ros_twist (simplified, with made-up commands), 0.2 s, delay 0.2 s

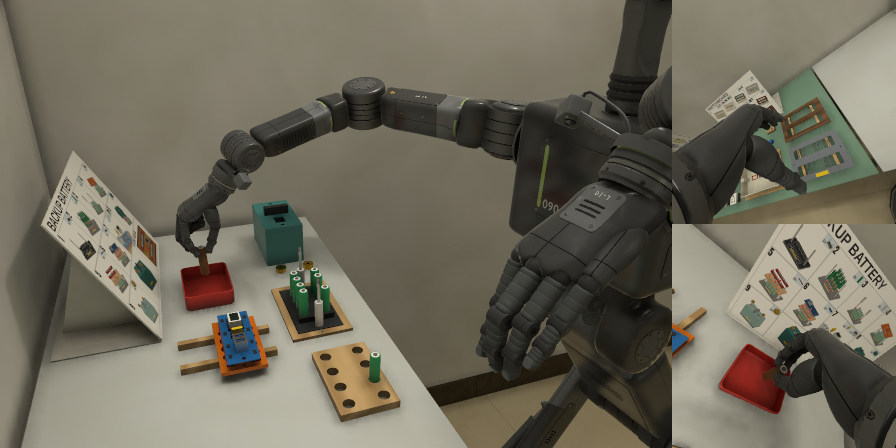R 583 -466 107, -1 0 -100, 99 -12 -1, 10, tips 15 34 124, 24 58 125, 6 59 125, -10 42 56, -22 42 51. L 419 281 340, 0 0 -100, -100 0 0, 96, tips 15 12 123, 21 -106 124, 4 -106 125, -13 -107 122, -28 -104 102. Base. Camera 751 561 627, -38 -82 -42, -91 42 0

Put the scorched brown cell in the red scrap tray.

right_twist: {linear: {x: -0.011, y: 0.003, z: -0.073}, angular: {x: -0.05, y: -0.17, z: 0.00}}
right_gripper: {position: 0.000}
right_thumb: {thumb_x: 0.000, thumb_y: 0.000, thumb_z: 0.000}
right_index: {index_x: 0.000, index_y: 0.000, index_z: 0.000}
right_middle: {middle_x: 0.000, middle_y: 0.000, middle_z: 0.000}
right_ring: {ring_x: 0.000, ring_y: 0.000, ring_z: 0.000}
right_little: {little_x: 0.000, little_y: 0.000, little_z: 0.000}
left_twist: {linear: {x: 0.002, y: 0.001, z: -0.001}, angular: {x: 0.00, y: 0.00, z: 0.00}}
left_gripper: {position: 0.096}
left_thumb: {thumb_x: 0.000, thumb_y: 0.000, thumb_z: 0.000}
left_index: {index_x: 0.000, index_y: 0.000, index_z: 0.000}
left_middle: {middle_x: 0.000, middle_y: 0.000, middle_z: 0.000}
left_ring: {ring_x: 0.000, ring_y: 0.000, ring_z: 0.000}
left_little: {little_x: 0.000, little_y: 0.000, little_z: 0.000}
cmd_vel: {linear: {x: 0.000, y: 0.000}, angular: {z: 0.00}}
